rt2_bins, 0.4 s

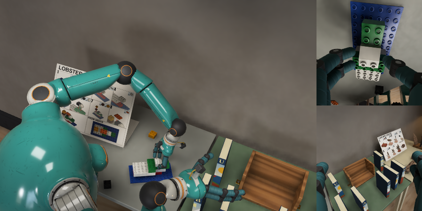R 427 -381 536, 98 7 -21, 6 -100 -4, 126, tips 0 -75 146, 12 74 147, -12 74 147. L 453 58 86, -22 16 -96, -25 -96 -10, 42, tips 0 30 145, 12 -29 147, -12 -29 147. Base. Camera -76 -911 1439, 34 65 -68, 91 -41 6

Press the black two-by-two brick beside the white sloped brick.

0 128 128 128 128 128 128 0 128 128 128 128 128 128 128 128 128 114 130 148 112 100 129 150 128 131 129 128 124 128 128 124 128 128 128 128
